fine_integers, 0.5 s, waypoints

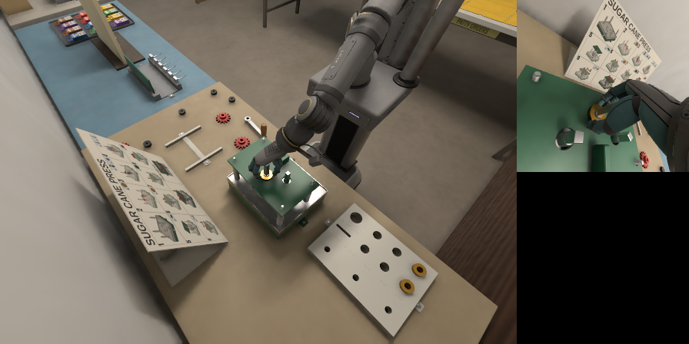R 585 84 171, 0 0 -100, 82 -58 0, 29, tips 13 16 105, 18 58 106, 4 58 105. Base. Camera 846 324 718, -38 -40 -83, -71 70 -1
58478,8413,17102,27864,14473,-55,2883,1306,1646,10478,1823,5794,10554,351,5786,10507,0,0,0

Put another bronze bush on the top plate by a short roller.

58404,8635,21275,27825,14531,-59,5940,1297,270,10481,1729,7545,10559,349,7523,10509,3,7,1
